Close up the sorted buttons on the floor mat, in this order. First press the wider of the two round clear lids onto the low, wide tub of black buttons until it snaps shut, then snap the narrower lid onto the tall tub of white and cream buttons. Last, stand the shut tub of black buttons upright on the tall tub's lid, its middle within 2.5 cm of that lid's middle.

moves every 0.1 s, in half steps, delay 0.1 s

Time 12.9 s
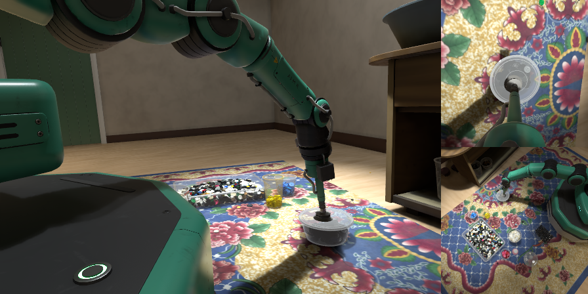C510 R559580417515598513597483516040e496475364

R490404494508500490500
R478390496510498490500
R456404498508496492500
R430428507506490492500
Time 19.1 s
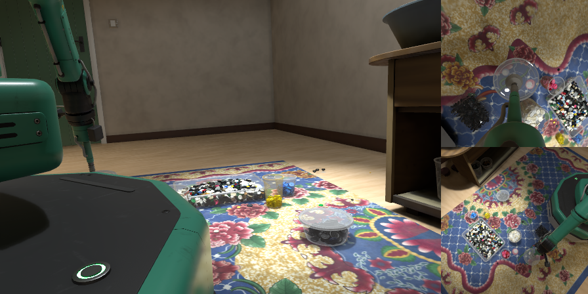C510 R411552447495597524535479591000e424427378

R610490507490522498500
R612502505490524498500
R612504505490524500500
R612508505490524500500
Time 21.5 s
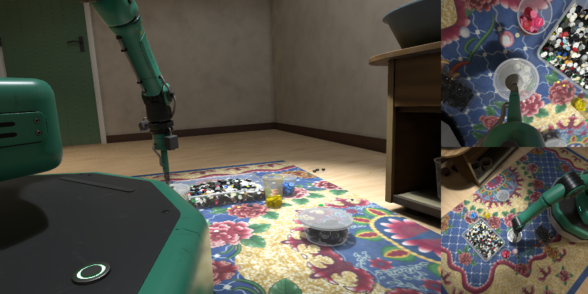C510 R460565450500600507564494576000e449445386

hold
R500520496498500500530
hold
hold
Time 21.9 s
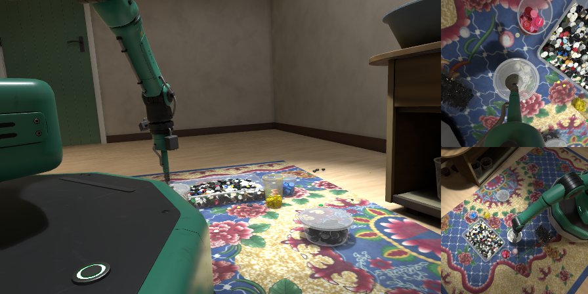C510 R460565450500600507564494577000e449445387

hold
R500508496
R500490494504500498500
R502472488512500498500
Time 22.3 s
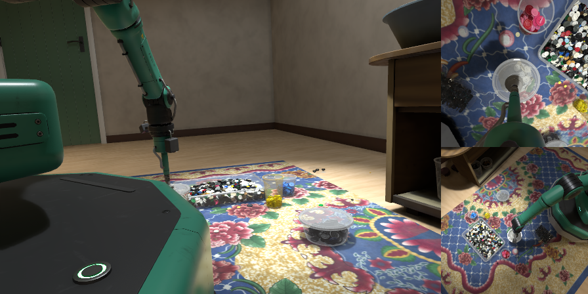C510 R460567450501600507564494576040e449446387

R514446480520504496500
R532428474528508494500
R560440467524514494500
R586468461516520496500
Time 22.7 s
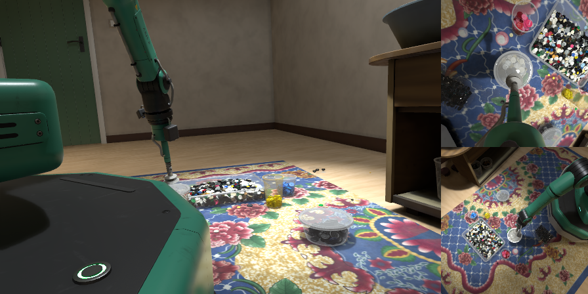C510 R467554444505597524568479570040e451427377

R602488463510524498500
R604498463508524498500
R606500463506524496500
R606500463506524496500
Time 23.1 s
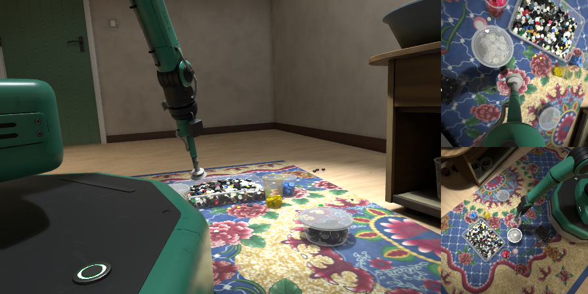C510 R486552437511595529577474558040e458425373

R606502463506524496500
R604502461504524496500
R604500461504522496500
R606500461506522494500
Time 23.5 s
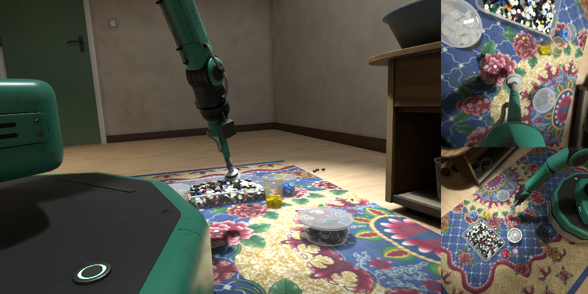C510 R508552429518594530585470542040e468425368

R606502461506522494500
R604502463506522494500
R606504463504522494500
R604510463504520494500
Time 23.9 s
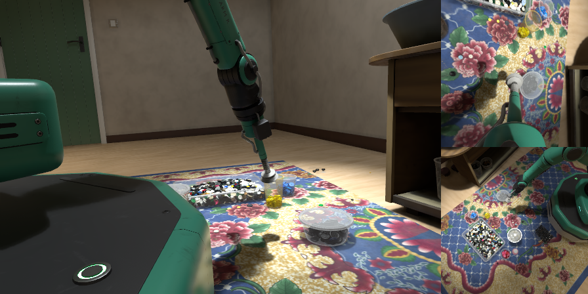C510 R530552421526592531590466527040e478428363

R600526463504518496500
R590542465504516496500
R564550473502512496500
R538544484502508496500
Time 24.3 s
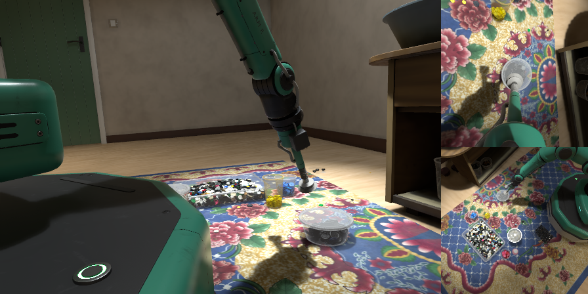C510 R551560414532590529592463514040e490438360

R518528492
hold
R502500500500500500500
hold
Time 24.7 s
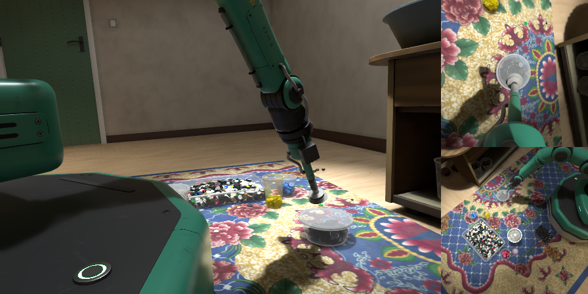C510 R553563413533590529592462512040e491441360

hold
R500514500496500502460
R500530502494500508500
R500546502490500514500
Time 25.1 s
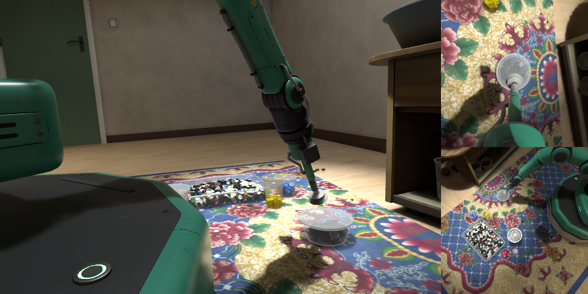C510 R554565413532591527592464513040e492442360

R502554502488500514500
R502546502490500512500
R500532502494500508500
R504520504
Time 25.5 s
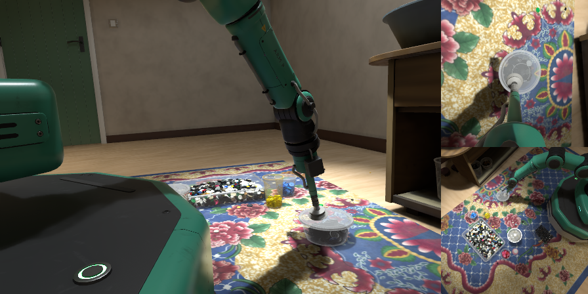C510 R554575413523595520595474515000e494454363

R504520504
R504518502500500500500
R502514502
R500510500
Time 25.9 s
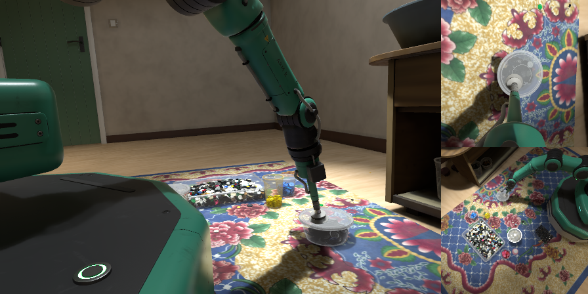C510 R555578414522596519596475515000e495458363

hold
hold
R498506500494500508500
R496506498486500518500
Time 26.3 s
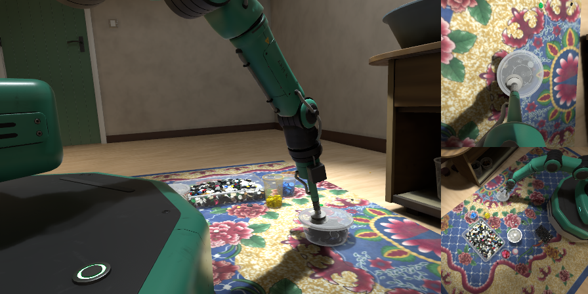C510 R555578414521596518596476516000e495460364

R496506498484500522500
R498502498484500518500
R500498500492498510500
R500496502
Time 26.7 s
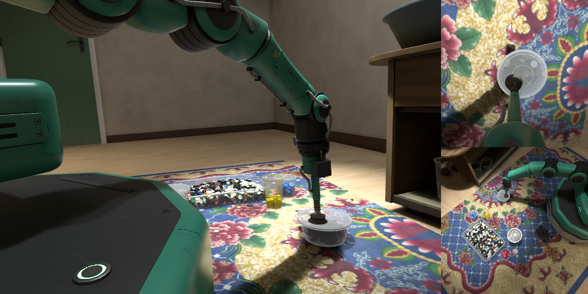C510 R554579413506600505598493518000e496472364

R502492502500500500500
R502488500
R500480500
R500470500
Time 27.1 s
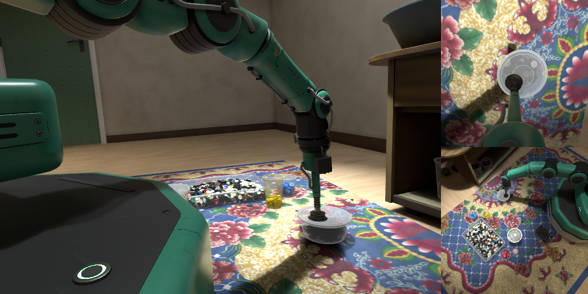C510 R554577413506600505598494518000e496473364

R502452502
R500434502502500498500
R500412500
R496398500502500498500
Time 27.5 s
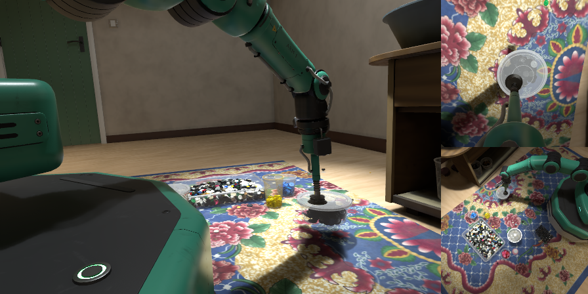C510 R554565413507600506598492518000e496463364

R482396506502498498500
R462406512500494500500
R434434521498488502500
R412464529496484504500
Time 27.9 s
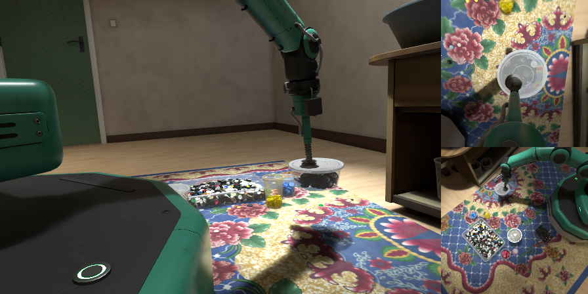C510 R548544415508599507597491521000e491443362

R400486533498482504500
R396496533500480502500
R396502535500480500500
R396502535500480500500
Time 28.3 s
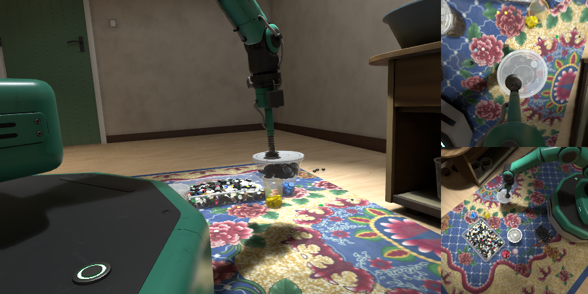C510 R524541423506600507593492536000e478430366

R396502535502478502500
R394502533502478502500
R394502533500478500500
R396500535500476500500
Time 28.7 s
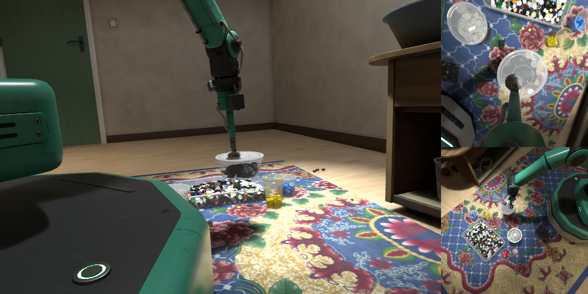C510 R504541429505600508587492549000e470426369

R396500535502476500500
R398502533502478502500
R416502525502482502500
R440502519502486502500
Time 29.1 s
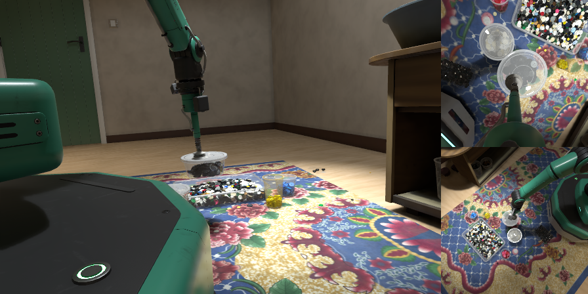C510 R483541437504600509578492563000e459424372

R470500512
R490500504500498500500
hold
hold
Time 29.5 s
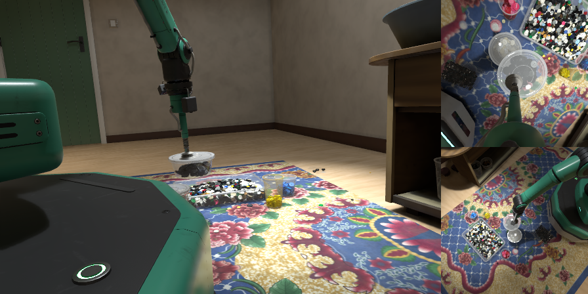C510 R477541439503600509575492566000e455424373

R502502500
hold
R502502500
R502502500
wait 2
R486500504500496500500
R466502510500492500500
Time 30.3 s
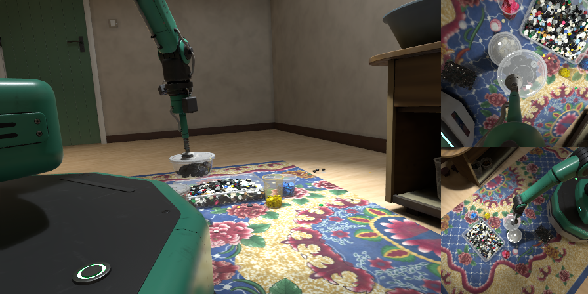C510 R477541439503600509575492566000e455424373

R446504516500488500500
R434510519500484500500
R436526517500486500500
R448542514500488502500
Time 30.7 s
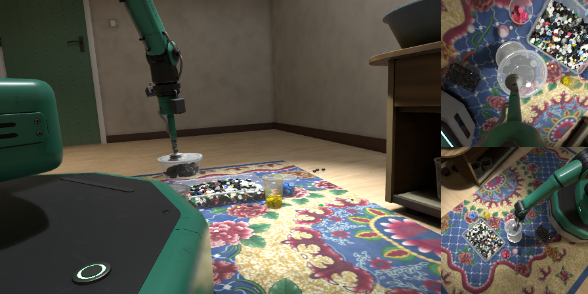C510 R467541442502600509569492572000e450425375

R470542508
R488534504
R498524502
R500518500502500500500
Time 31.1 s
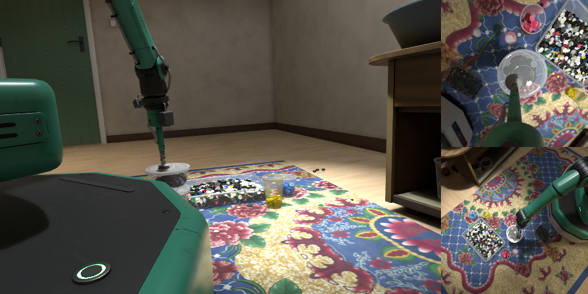C510 R459549444501600509565493576000e448430379

R502510500
R502508500
hold
hold
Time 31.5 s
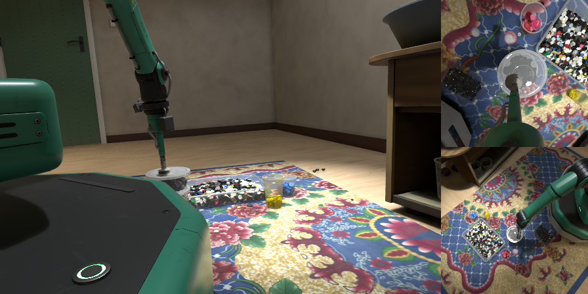C510 R459552444501600509565492576000e448431379

R500506498500500500530
hold
hold
hold
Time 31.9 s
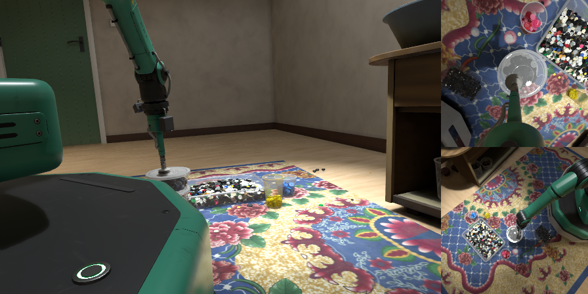C510 R459552444502600509565492576040e448431380

hold
R500496498
R500484496502500500500
R500458490508500498500
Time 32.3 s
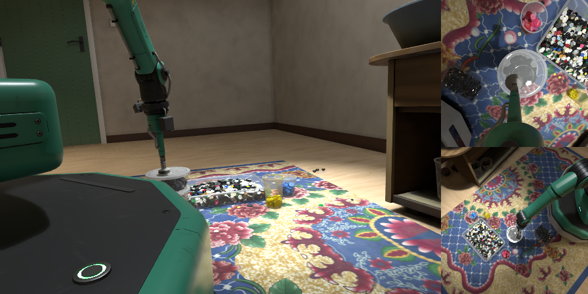C510 R459551443502600509565492576040e448430379

R498432480514500498500
R494422470520500496500
R492430460524500496500
R492436454526500496500
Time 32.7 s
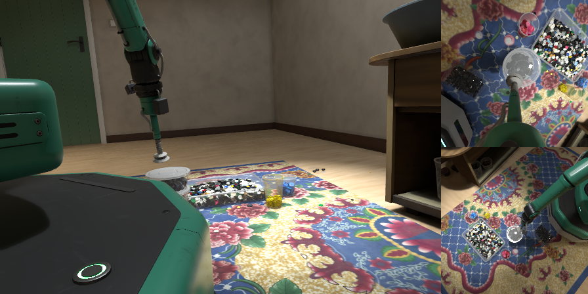C510 R458536437504597523564480574040e445414366

R494442454526500496500
R494454464520500496500
R496468474514500496500
R498484486508500498500
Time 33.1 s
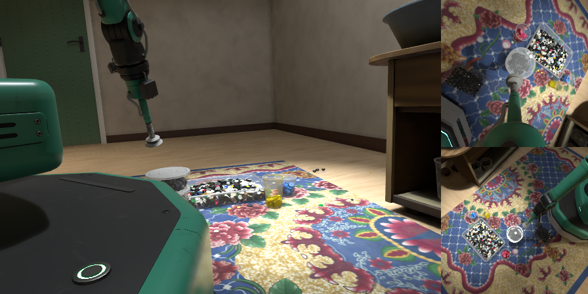C510 R457525430507592539563466569040e443403351

hold
R500502500
hold
hold
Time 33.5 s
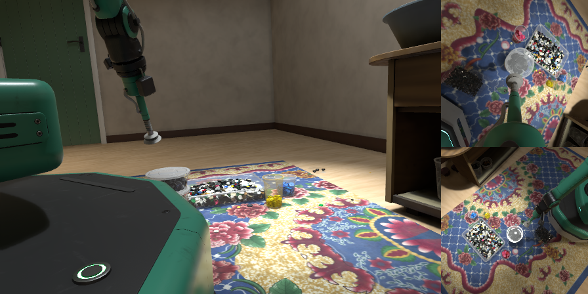C510 R457525429507592540563465569040e442403350

hold
hold
hold
hold
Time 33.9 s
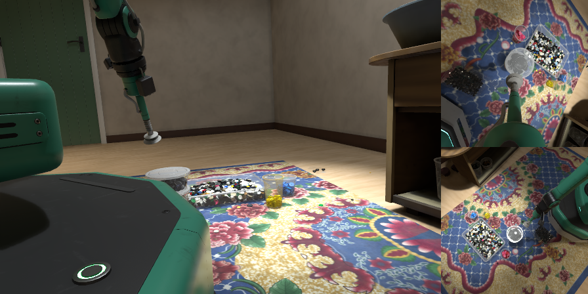C510 R457525429507592539563465569040e442403350

hold
hold
hold
hold
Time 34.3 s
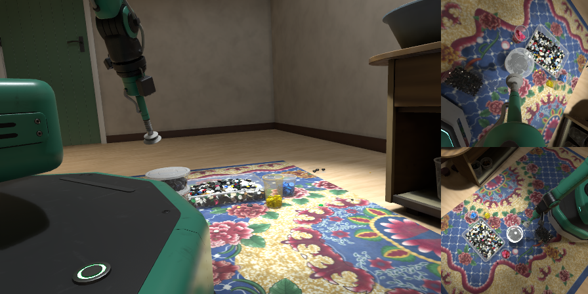C510 R457525429507592539563465569040e442403350

done
